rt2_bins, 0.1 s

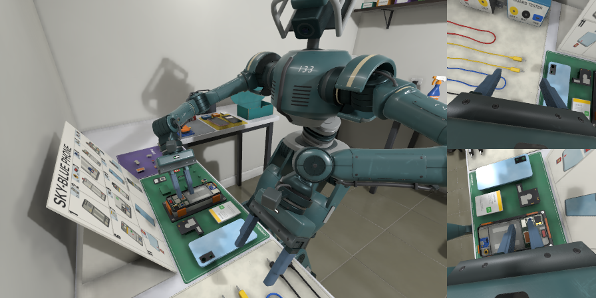R 540 30 55, 0 58 -82, 100 0 0, 26. L 513 327 83, 57 0 -83, 0 -100 1, 81. Base. Camera 696 536 454, -45 -77 -45, -86 51 -2

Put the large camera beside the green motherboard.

0 116 117 128 128 128 128 195 128 128 128 128 128 128 67 128 128 128
